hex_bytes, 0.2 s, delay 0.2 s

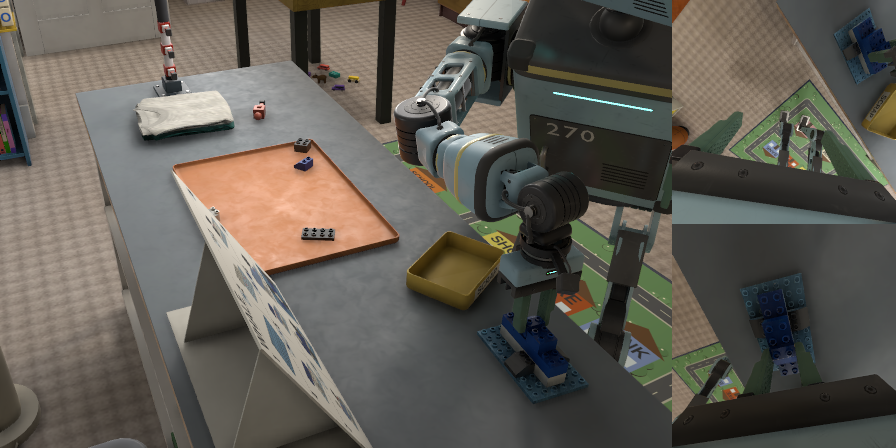R 295 711 822, 1 100 0, -94 1 -35, 30. L 541 545 874, 0 100 0, -89 0 46, 110. Base. Camera 780, 0 55 84, 100 0 0

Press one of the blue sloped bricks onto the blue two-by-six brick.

8017FF872800800800FD9800800800800800800000800800800
